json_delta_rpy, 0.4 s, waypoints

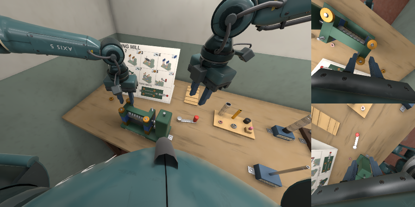R 365 -117 232, 1 0 -100, -89 -45 -1, 37. L 412 153 142, 0 0 -100, 1 100 0, 35. Base. Head 4 48. Camera 108 5 473, 67 5 -74, 7 -100 0

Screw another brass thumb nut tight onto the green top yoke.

{"right": {"position": {"x": -0.2, "y": -0.1, "z": 0.1}}, "left": {"position": {"x": -9.2, "y": 24.9, "z": 0.1}, "rotation": {"roll": 0.0, "pitch": 0.1, "yaw": 0.0}}, "base": {"forward": -0.1, "left": -0.1, "turn_left": 0.0}, "head": {"pan": 0.0, "tilt": -0.1}}
